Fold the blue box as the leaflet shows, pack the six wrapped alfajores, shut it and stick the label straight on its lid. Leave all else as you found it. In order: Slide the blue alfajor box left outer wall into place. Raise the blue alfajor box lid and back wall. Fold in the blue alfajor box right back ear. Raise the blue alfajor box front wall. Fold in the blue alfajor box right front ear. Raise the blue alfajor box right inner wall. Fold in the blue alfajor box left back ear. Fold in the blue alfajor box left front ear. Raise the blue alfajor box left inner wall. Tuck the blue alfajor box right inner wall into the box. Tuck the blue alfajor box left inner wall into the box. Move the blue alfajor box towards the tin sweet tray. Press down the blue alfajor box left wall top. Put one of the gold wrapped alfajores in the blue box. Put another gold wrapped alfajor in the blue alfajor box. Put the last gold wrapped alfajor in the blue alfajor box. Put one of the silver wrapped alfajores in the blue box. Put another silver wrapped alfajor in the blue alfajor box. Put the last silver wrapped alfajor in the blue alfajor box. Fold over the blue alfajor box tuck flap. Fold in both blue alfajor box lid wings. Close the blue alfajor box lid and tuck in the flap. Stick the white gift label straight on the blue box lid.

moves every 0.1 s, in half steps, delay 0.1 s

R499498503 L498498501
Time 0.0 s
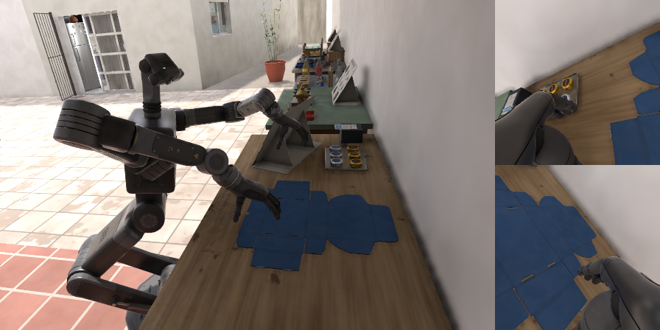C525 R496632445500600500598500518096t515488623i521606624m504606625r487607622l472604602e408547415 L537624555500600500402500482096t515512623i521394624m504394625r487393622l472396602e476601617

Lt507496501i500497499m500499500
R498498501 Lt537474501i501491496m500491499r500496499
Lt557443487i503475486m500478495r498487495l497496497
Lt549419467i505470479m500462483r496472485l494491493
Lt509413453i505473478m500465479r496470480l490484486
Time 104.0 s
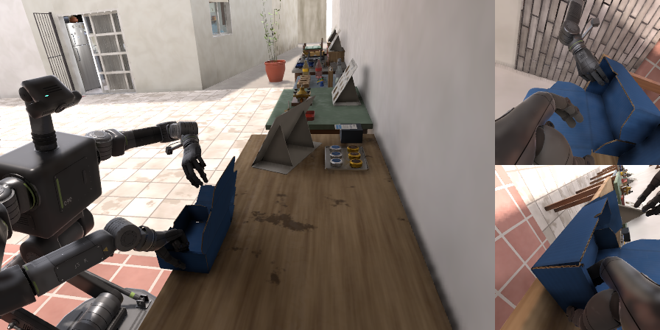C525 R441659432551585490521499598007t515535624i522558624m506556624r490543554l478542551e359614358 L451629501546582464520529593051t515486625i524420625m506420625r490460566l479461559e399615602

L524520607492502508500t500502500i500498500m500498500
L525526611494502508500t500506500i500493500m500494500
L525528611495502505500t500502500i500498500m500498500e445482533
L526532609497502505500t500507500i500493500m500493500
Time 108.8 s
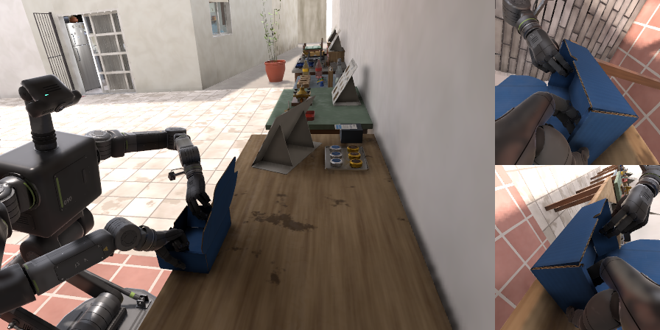C525 R441659432551585489521500598007t515535624i522558624m506556624r490543554l478542551e359614358 L452655486547586482522508597024t513473623i523432624m506436622r491460558l479460553e411619590

L501516496508500500500t507478494i499506499m500504499r499498499l500499499
L501514496508500500500t508469488i499512497m500510496
L499512498506502498500t507469487
L499510496504502499500t508466485i499514496m500513495
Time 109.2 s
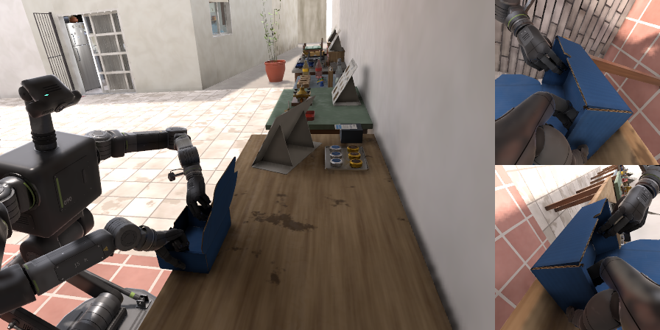C525 R441659432551585489521500598007t515535624i522558624m506556624r490543554l478542551e359614358 L453657487549586487521502598016t513468622i523436623m506438621r490458557l478459551e411618588

L499510498t508467485i499514496m499513495r500499499
L498512501503500503500t508466485m499515495
L501512504503500503500t508465483i498515495m499515494
L501514504
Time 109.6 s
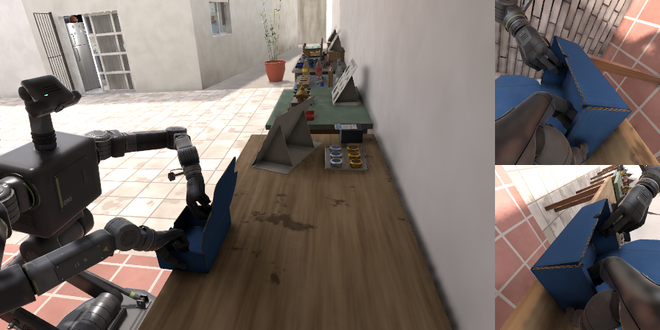C525 R441659432551585490521500598007t515535624i522558624m506556624r490544554l478542551e360614358 L453656488549586488522501598015t513467622i523436624m505438623r490457556l478458551e411618589

L501514504m500516492
hold
hold
L501514502
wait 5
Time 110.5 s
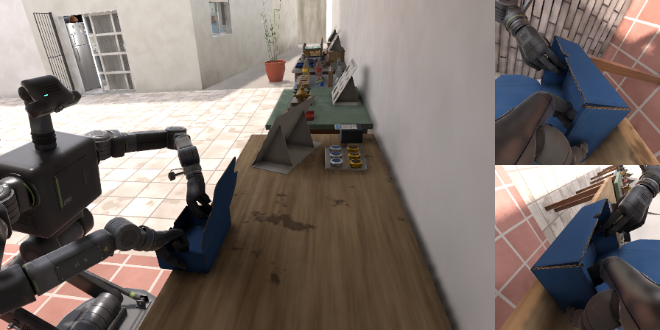C525 R441659432551585490521500598007t515535624i522558624m506556624r490544554l478542551e360614358 L453656488549586488522501598014t514466622i522436624m505438623r490457556l478458551e411618589

Lt508467484m499517492
hold
hold
hold
hold
hold
hold
hold
hold
Lt509468484m501518491
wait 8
Lt508468485m499519490
hold
hold
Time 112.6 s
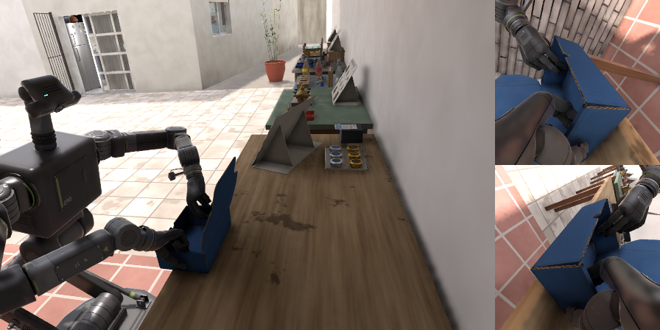C525 R441659432551585490521500598007t515535624i522558624m506556624r490544554l478542551e360614358 L453656488550586488522501598014t514466622i523436624m506438623r490457556l478458551e411618589

hold
hold
hold
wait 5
Li499515495m500519489
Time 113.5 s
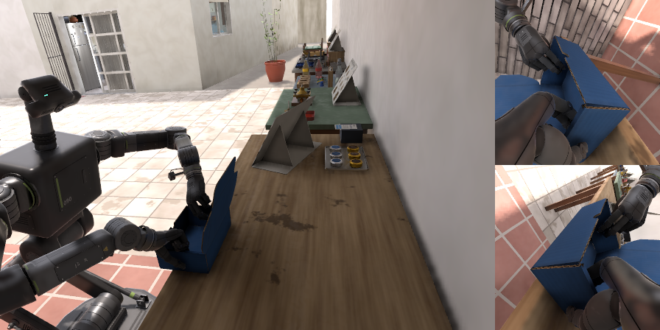C525 R441659432551585490521500598007t515535624i522558624m506556624r490544554l478542551e360614359 L453656488549586488522501597014t513466622i522436624m505438623r490457556l478458551e411618589

hold
L502512501502500501500
hold
hold
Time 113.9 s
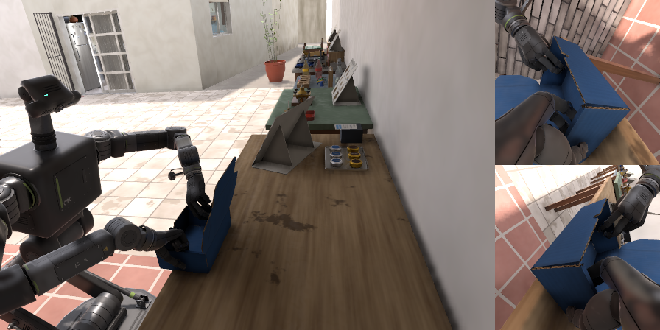C525 R441659432551585490521500598007t515535624i522558624m506556624r490544554l478542551e360614359 L453656488550586488523501597013t513466622i523436624m500440621r490457556l478458551e411618589

hold
hold
hold
hold
Lt507469485
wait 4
Lm505518489
hold
L501514502
hold
Lt505469486
hold
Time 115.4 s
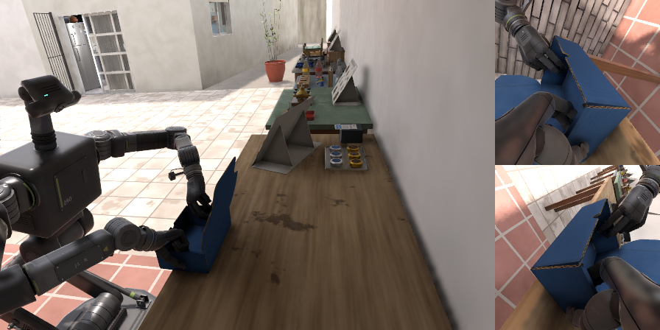C525 R441659432551585490521500598007t515535624i522558624m506556624r490544554l478542551e360614358 L453656488550586488522501597013t515466622i523436624m504439621r490457556l478458551e411618589

hold
hold
hold
hold
hold
hold
hold
hold
hold
Lt504469486
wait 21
Lt503470486i497515495
hold
hold
hold
hold
L501506502
L501500502
L500496500
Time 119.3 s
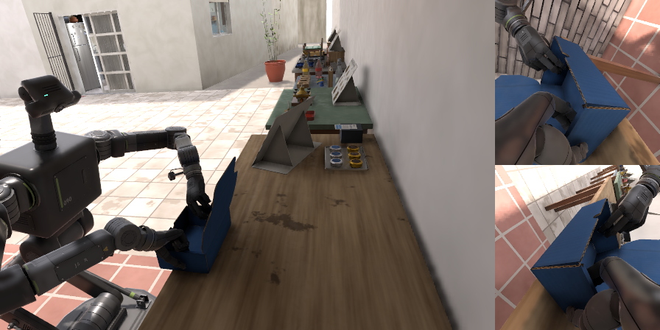C525 R441659432551585490521500598007t515535624i522558624m506556624r490544554l478542551e360614359 L453656488549586488522501597013t513466622i521437624m504439622r490457556l478458551e411618589

L500492500
Lt503474490i500513496m501518491r500499499l500499499
Lt502479493i500509498m501516493
hold
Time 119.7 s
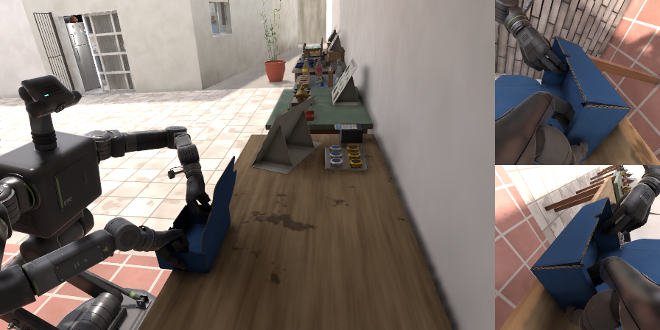C525 R441660432551585490521500598007t515535624i522558624m506556624r490543554l478542551e359614358 L453655488549586489522500597009t514465623i522440624m504442621r490457556l478458551e411617589

Lt501479492
Lt500476491i499509497m498514493
Lt501472488i499510496m497515492
Lt501473488
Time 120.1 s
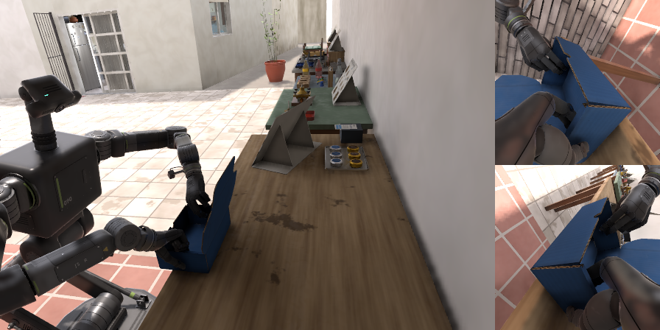C525 R441659432551585490521500598007t515535624i522558624m506556624r490543554l478542551e359614358 L453655488549586488522500597009t514466623i522440624m507442622r490456555l478457550e411617589

Lt501478491i500507497m499513492
Lm501514492
hold
hold
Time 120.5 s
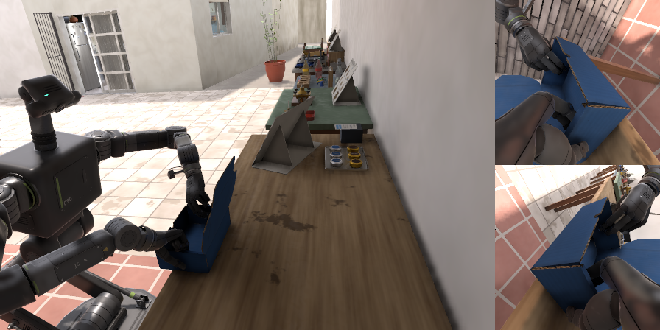C525 R441659432551585490521499598007t515535624i522558624m506556624r490543554l478542551e359614358 L453655488549586489522500597009t514465623i523440624m507442621r490456555l478457550e411617589

L503502497t501476490i499508497m498513492
Lt501472487i498510496m497515491l501501500
L503502497t502468484i498512495m497517490
Lt502472487i499509496m499516491
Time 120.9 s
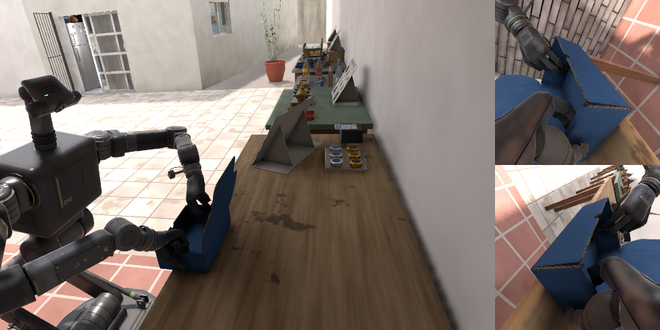C525 R441660432551585490521500598007t515535624i522558624m506556624r490543554l478542551e359614358 L453655488549587489522500598008t514465623i522441623m506442621r490456555l478458550e411617589

Lt503470485i499511496m499517490
Lt504470485m500517490
Lt505468484i499510497m502520488
L503504495t503475489i499507498m500516491
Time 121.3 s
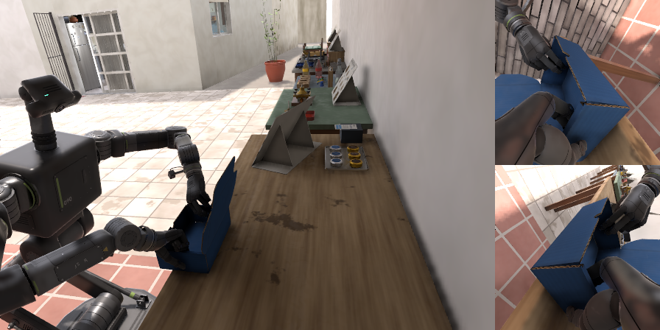C525 R441660432551585490521499598007t515535624i522558624m506556624r490543554l478542551e359614358 L453655489549587489522500598003t513463622i522444623m505444620r490456555l478458550e411617589

L503510495t502480492i500503499m500513493
L503514495t502483494i500501500m500511495
L501516496t502485495i500500501m500509496
L501520496t502487496i500499501m501508497
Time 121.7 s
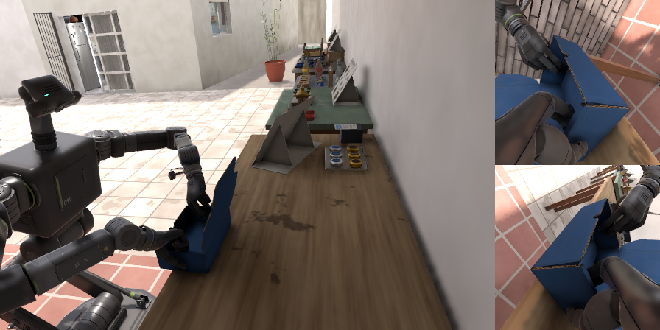C525 R441659432551585489521500598007t515535624i522558624m506556624r490543554l478542551e359614358 L453656488549586489522500598004t513464623i522444623m505445621r490456555l478458550e411618589

L501524496t502488496m500507497
L503528495t503488497i500499500m500506498
L503528495t504489497i500502499m500504499
L501524498t505488497i500501499
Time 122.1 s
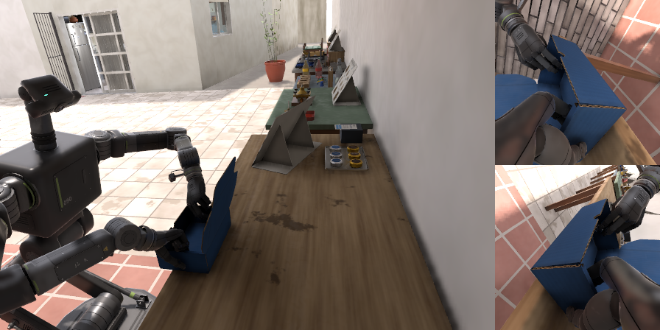C525 R441659432551585489521500598007t515535624i522558624m506556624r490543554l478542551e360614359 L453659488549586489522500598005t512465623i522443624m506445621r490456555l478458550e411619589

L501522498m500503499
L501528498t505488497
L501532498
L501534498t504487495m500500501
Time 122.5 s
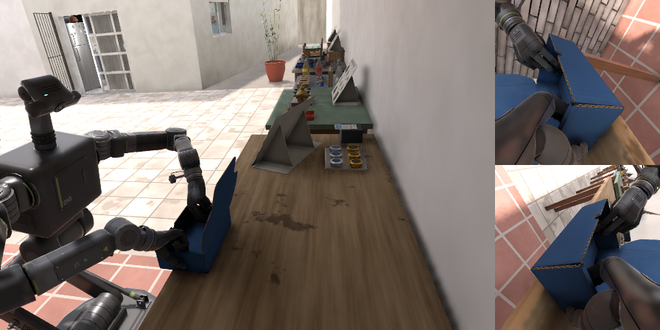C525 R441659432551585489521500598007t515535624i522558624m506556624r490544554l478542551e360614359 L453659488550586488522501598005t512466624i522444623m506445621r490456555l478458550e411620589

L499534498
R497540497 L499534498m500500501
L499536498l500500501
hold
Lt504486496
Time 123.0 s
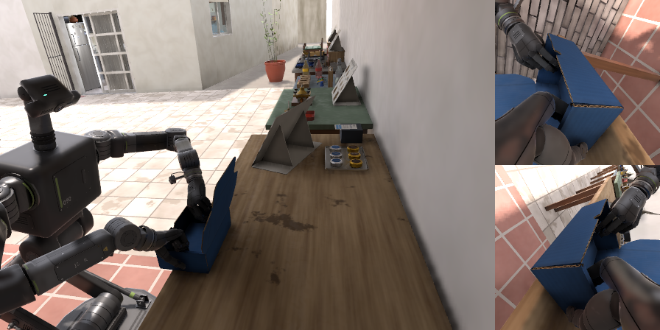C525 R441659432551585490521500598007t515535624i522558624m506556624r490544554l478542551e360614359 L453660488551585488522500598006t512466623i522444623m506445622r490456554l478458551e411620589

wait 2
R497536497 L499532498
R497524497e491514504 L499522498e493510496
R497508497501500504500e487506507 L499506498501500504500e486502495
R497488497501500502500e484492510 L499486498e481488492
R498466499i500499500m500498499e484478510 L499462498t504487496e481474492
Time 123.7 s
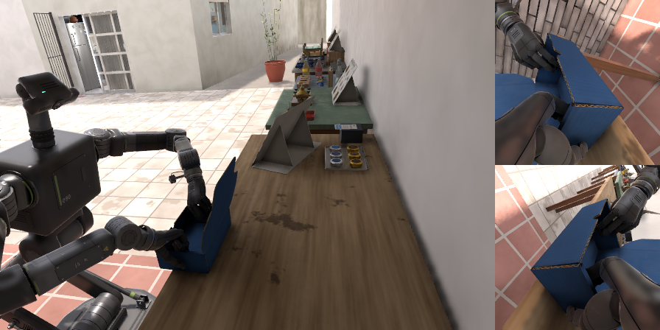C525 R441659431549586489521500598007t514536624i523558624m506557624r490544555l478542551e359614359 L453659488550586489522499598006t513465623i522444623m506444623r490456555l478458551e410620588

R498440501501500498500e487470512 L497438497i500502500m500504499e483464492
R495442503m500497499e489468513 L494442500i500503499m500505498e485462491
R497450505t500509497e491466513 L496452499t502488497e487462491
R499456504m500496498e493464512 L499458498t501488497e487462491
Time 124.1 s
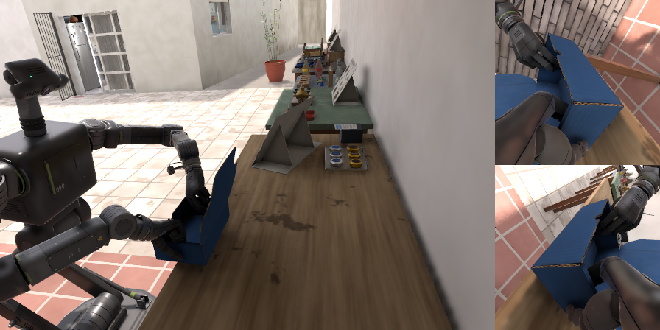C525 R441649431550586489521500598006t515536624i523558624m506557624r490544556l478542551e356609361 L453649488549586489522500598005t514464623i523443624m506443623r490456555l478458551e407614587

R501456502e493464512 L499456498e489462490
R499456502e493466512 L498454499m499505498e490462492
R499454502e495466512 L498454499e490462492
R499454502e495466512 L498454499e490464492
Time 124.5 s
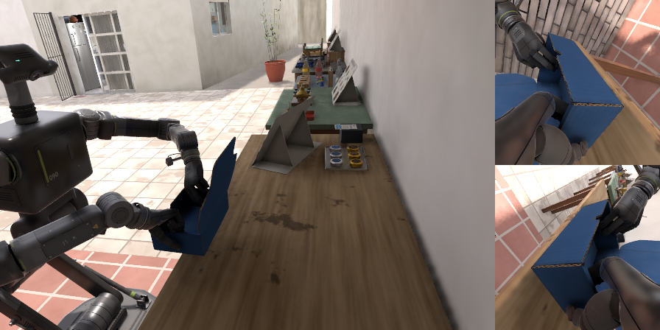C525 R441641431550586489521500598006t515536624i523558624m507557624r490544556l478542551e355602363 L453640488549586489522500598005t513464624i523443623m506443623r490456555l478458551e404606586

R499454502e497464511 L498456499e491464490
R499456502500500500500e497466511 L498456499e492464492
R499458502e497468511 L498460499e492464492
R501458502e497468511 L498460499e492464492
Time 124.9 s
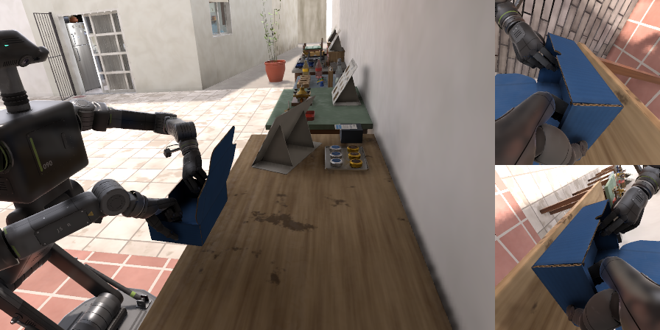C525 R441632431549586489521500598006t515536624i523558624m507557624r490544556l478542551e353595365 L453632488549586489522500598005t513464624i523443623m506443623r490456555l478458551e403598585

R499456504e497468511 L499456498500500500500e491464490
R499454502e497468511 L498454499e493466489
R499460502e497474511 L498458499e491470490
R499468502e497478511 L498470499t501488496e491476490
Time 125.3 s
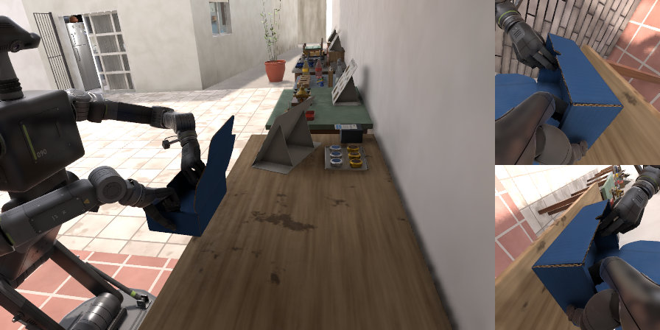C525 R441624431549586489521500598006t515536624i523558624m507557624r490544556l478542551e352588367 L453624488549587489522500598005t513464624i523443623m506444623r490456555l478458551e401591583

Re497494511 Le494490491
R499494502501500502500
Rt499510498 L498498499
hold
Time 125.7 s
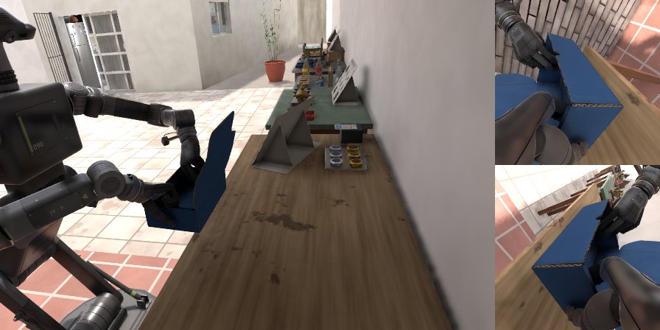C525 R441622431548587489521500598006t515536624i523558624m507557624r490544556l478542551e352586369 L454622488549587489522500598005t513464624i523443623m506444624r490456555l478458551e399589582

hold
Rt500509497
hold
B505501501
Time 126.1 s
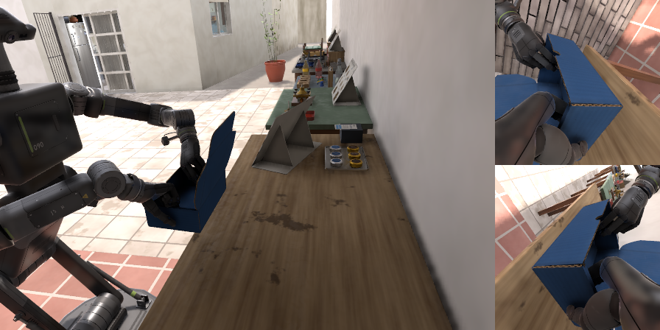C525 R441622431548587489521500598006t515536624i523558624m507557624r490544556l478542551e352586369 L454621488549586489522500598005t513464624i523443623m506444624r490456555l478458551e399589582

B514503503
B525505504
B534506506
B542508508
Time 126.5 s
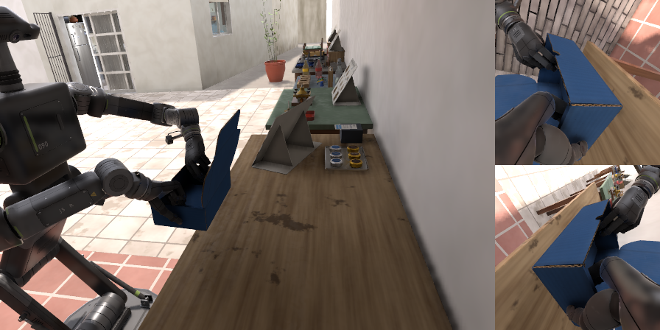C525 R447621432549587490520500598006t515536624i523558624m507557624r490544556l478542551e358586369 L459621489550586490521500598005t513464624i523443623m506444624r490456555l478458551e404589583

B548509509
B555510510
B558511510
B560512511
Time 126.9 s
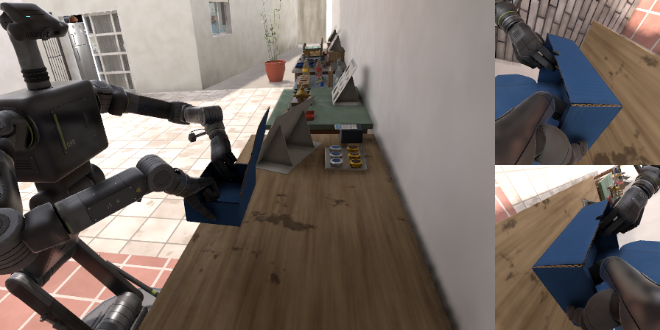C525 R471621435549587491517500598006t515536624i523558624m507557624r490544556l478542551e381586369 L482621492550586491519500598005t513464624i523443623m506444624r490456555l478458551e422589584

Lt500488496m500506497 B561512511
B560511511
B558511510
B553510510
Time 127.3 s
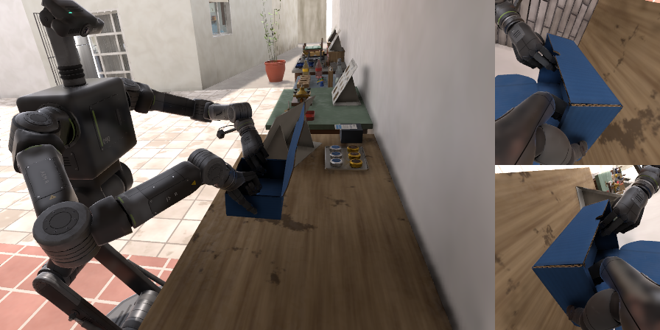C525 R499622439549587493514500599006t515536624i523558624m507557624r490543556l478542551e411586371 L508621497549587492515500599005t513464624i523443623m506444623r490456555l478458551e445589587

L491494498500500500500 B549509509
Rt500510497 B541507507
B533506506
B523505505
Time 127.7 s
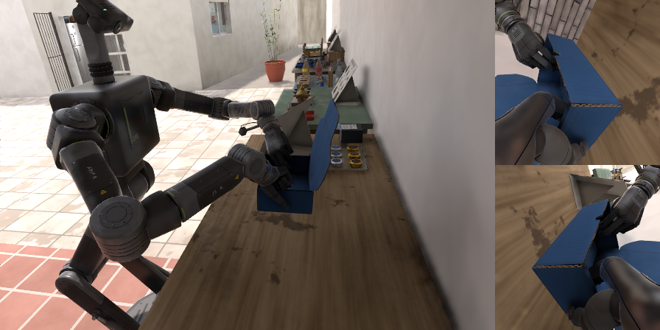C525 R520622443549587494512501599006t515536624i523558624m507557624r490543556l478542551e434586373 L527622501549587494513500599005t513464624i523443623m506444623r490456555l478458551e463589590

B513503503
hold
hold
R496496501502500498500
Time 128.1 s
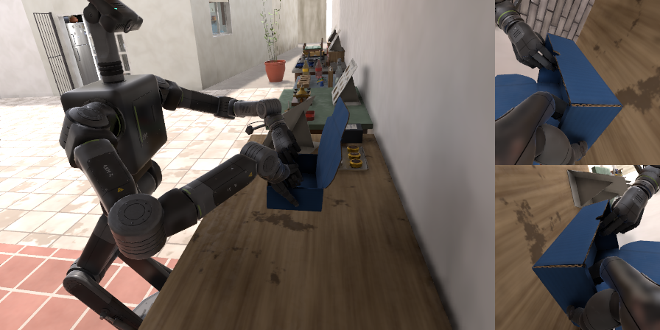C525 R525621445549587494511501599006t515536624i523558624m507557624r490543556l478542551e442586374 L532621503549587494512500599005t513464624i523443623m506444623r490456555l478458551e468589591

hold
hold
hold
hold
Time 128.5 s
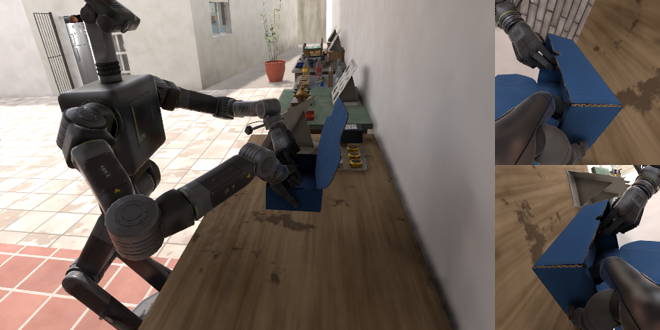C525 R525622444549587494511500599006t515536624i523558624m507557624r490544556l478542551e442586374 L532621503549587494512500599005t513464624i523443623m506444623r490456555l478458551e468589591

hold
R507514507i501499500 L504516501498500498500
R520536509499498496500t501516494i500496499m499494497 L514540502497500496500t501483494i499505499m500509496
R526554512499498494500t501520492i499494498m499492496 L522558501497500496500t501482493m499509495
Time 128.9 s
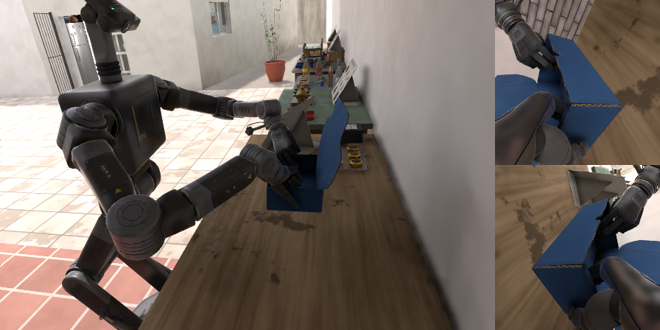C525 R526624445550587494511500599006t515536624i523558624m507557624r490544556l478542551e442587374 L532623503550586494512500599005t513464624i523443623m506444623r490456555l478458551e468589591

R526556510t501521491 L522560499499500496500t501480492i499506498m499510495
R522562511t501522491i499494498m499491496 L518564499499500496500
R518566509502498498500 L514568498
R516576510 L514576498
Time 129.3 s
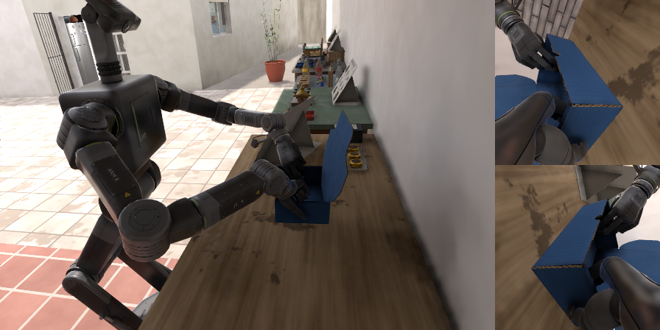C525 R531636446551586494511500599004t514537624i523556624m506556624r490544556l478542551e444592378 L537636504552585494512500599004t513464624i522445623m506445623r490456555l478458551e467594589

R515580508t502522491 L512582496
R513580508 L510580496
R509568507 L507570495
R505552505 L503552495
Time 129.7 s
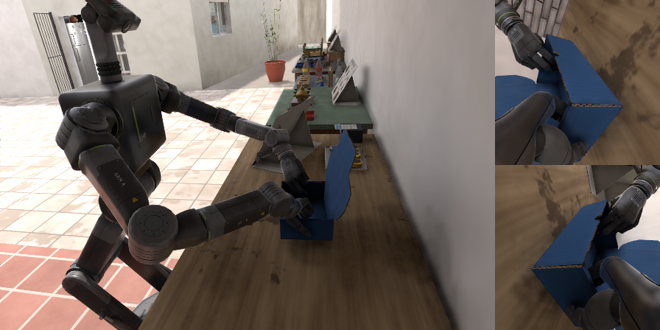C525 R534651446551586495510500599004t514536624i523556624m505556624r490544556l478542551e444598383 L540652504552585494512500599004t513464624i522445623m506445623r490456555l478458551e466600585

R501538506 L499538494
R501522506 L497524494
R499514506 L497516494
R499506506 L497506494
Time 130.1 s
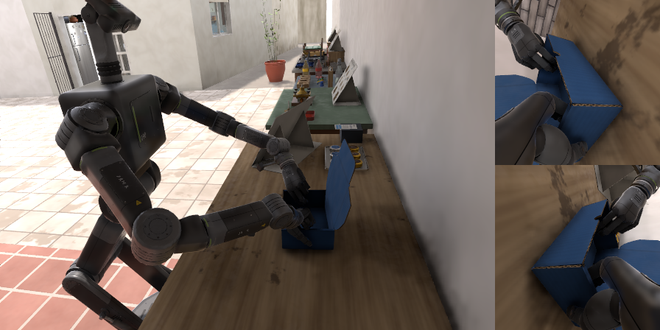C525 R535659446552585495510500599004t514537624i523556624m505556624r490544556l478542551e444602387 L540659504552585494512500599004t513464624i522445623m506445623r490456555l478458551e465603582

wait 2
Rt501512496i500497499m500496498 Lt501489497i500502500m500505498
Rt500501500i500501500m500499500 Lt500499500i500499500m500501500
Rt500499500m500501500 Lt500501500m500499500
Rt500499500i500502500m500502500 Lt500501500i500498500m500498500
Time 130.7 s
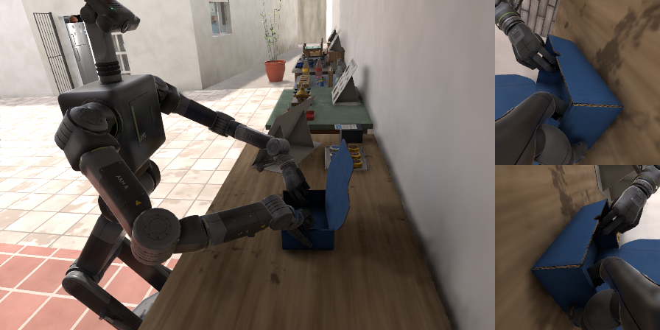C525 R535659446552585495510500599006t514535624i523556624m505556624r490544555l478542551e444602387 L540659504552585494512500599005t512466624i523445624m506445623r490456555l478458551e465604582

Rt500500499i500503500m500503500 Lt500500499i500497500m500497500
Rt501499499i500503500m500504500 Lt501501499i500497500m500496500
Rt501493500i500509501m500509501r500498504l501498502 Lt502506499i500492501m500491501r500501502l501502502
Rt501492500r500498505l500499502 Lt503507500i501492502m500491502r500503507l501502503
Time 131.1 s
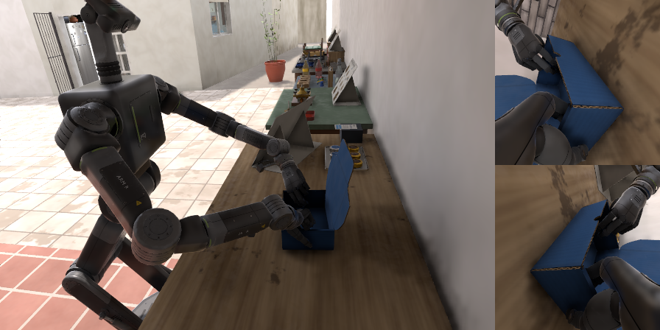C525 R535659447552585495510500600012t514532624i523559624m505559624r490544555l478542551e444602387 L540660503552585493512501599012t512469624i522442623m506442623r490456555l478458551e465604581

Rt501494500i501506501m501506501r500497510l500499504 Lr500503511l501502506
Rt501498500r500499508l500499503 Lt501502501i501497501m500497501r500501509
Rt500501500m501502500r500499508l501498504 Lt501499500i500498500r500501507l500500502
Rt500501500r500500508l501499503 Lm500499500r500500508l500500502
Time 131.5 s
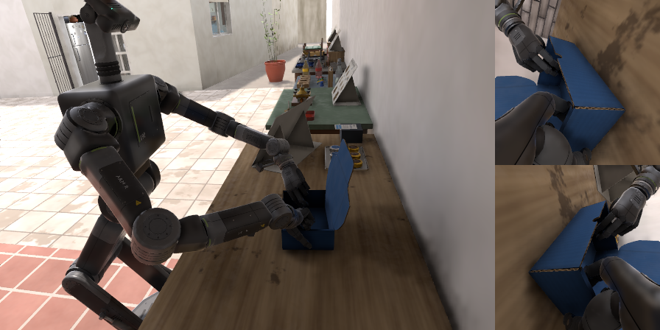C525 R534659447552585495510499600028t515524624i524567625m506567625r490540562l478540555e444602387 L540659503553585493512501599027t515476624i523434625m506433625r490460562l479461557e465604581

Ri500501500r500500508l501499503 Lt500499500m500499500r500500509
R502504498r500501508 L503506504i500499500r500499509
R502500498l500500502 L503504504r500499508l501500501
R501496496 L503498504
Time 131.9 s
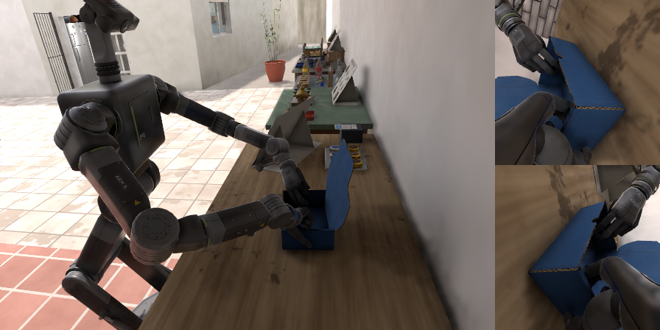C525 R534658447553585495510499600028t515525624i524568625m506568625r490539566l479539558e444602387 L540658503553585493512501599027t515474624i523432625m506432625r490461566l478461559e465604582

R499482496t500499500i500501500m500501500r499501505 L501484504t500502500i500499500m500498500
R495462497 L497464505r499499505
R492438499t500498500i500502500m500502500r500502500e500470476 L490440504t500503500i500497500m500497500r499498501
R486422498t500498500m500502500r500501497 L485422504r500500495
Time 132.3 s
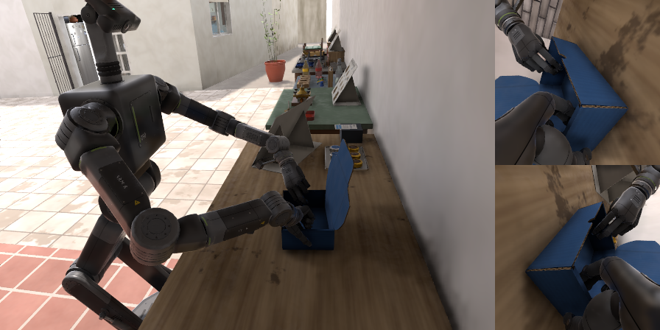C525 R534655446552585495510500600029t515525624i524569625m507569625r490540572l478539560e444601385 L540656504552585493512501599029t515476624i523431625m506431625r490460573l479461559e465602583

R482414499t500497500i500503500m500503500r500500496 L481414507t500502500m500498500r501500494
R478414499 L481416509500498500500i500499500r501501495e505462530
R477416498500504502500t500496500i500504500m500504500r500500498 L480418517500496502500t500502500i500498500m500499500r500500498
R475412494501510504500r500500498 L478416528501492504500m500499500r500500499
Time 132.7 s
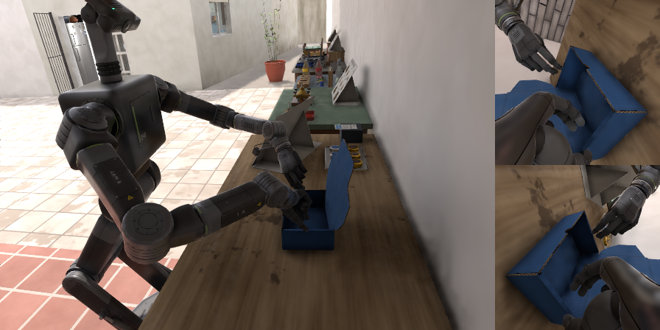C525 R531640446552585495510500600035t515522624i524572625m507572625r490541569l478539560e443594380 L537640505552585494512500599034t515478624i523429625m506428625r490460567l479461559e465597589

R470410489501516506500t500495500i500505500m500505500 L474412543501486508500t500502500m500498500
R464406488501522508500 L470412553500482510500
R461404486504526510500t500495500i500504500m500504500r500499499 L467410562500478510500i500499500
R459406484504528512500t500496500i500504500m500504500 L467414570500476512500
